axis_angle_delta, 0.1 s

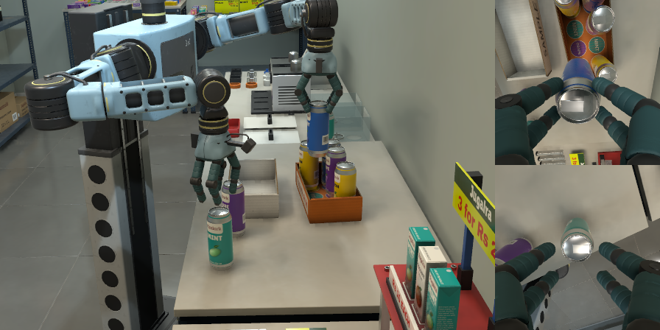R 371 -375 179, 0 0 -100, -15 -99 0, 45, tips 18 -31 131, 19 30 131, -19 31 131, -19 -30 131. L 502 -41 280, -2 1 -100, 98 21 -2, 29, tips 20 23 130, 19 -22 130, -19 -25 131, -19 26 131. Base. Camera 849 -1466 699, -33 87 -36, 94 34 -3

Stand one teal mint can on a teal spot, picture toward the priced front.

right position: 0.0 -0.1 0.0; index: 0.0 0.0 0.0; middle: 0.0 -0.1 0.0; ring: 0.0 0.0 0.0
left position: 1.7 -3.3 -0.1; rotation: 0.00 -0.10 0.99 10.9; gripper: 1.4; thumb: -0.1 -1.1 -0.3; index: 0.0 2.0 -0.8; middle: 0.0 2.4 -0.9; ring: 0.0 -2.6 -0.9
base: 0.0 0.0 0.0
